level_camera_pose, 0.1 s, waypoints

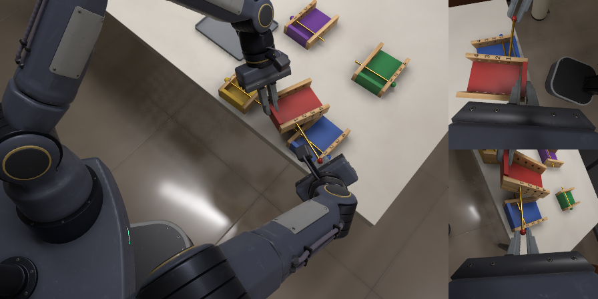R 192 758 278, 16 75 64, 78 -50 39, 12. L 85 755 421, 22 86 -46, -90 -1 -44, 9. Camera 1639, -3 92 39, 100 3 0
R548690319516575564578450539012 L521689355522586454410499456009

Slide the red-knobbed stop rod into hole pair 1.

R544690329517575564578450538000 L521689355523586454411499455000
